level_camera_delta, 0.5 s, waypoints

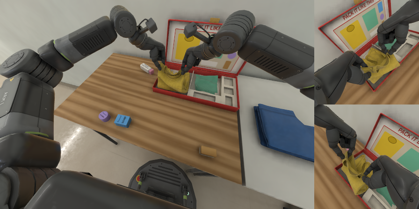R 105 312 385, -32 95 -6, -4 5 100, 0, tips 15 41 123, 17 55 124, 7 46 63, -10 43 56, -22 42 51. L 6 312 420, 20 95 -25, -65 -7 -76, 0, tips 15 -40 123, 17 -54 124, 7 -45 63, -10 -43 56, -22 -42 51. Base. Camera 457, -3 83 56, 100 4 0

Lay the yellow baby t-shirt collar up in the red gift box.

R538539599501523508500t503525487i505475487m500500500r500500500l500500500 L536538598496477492500t503473487i505526486m500500500r500500500l501501501
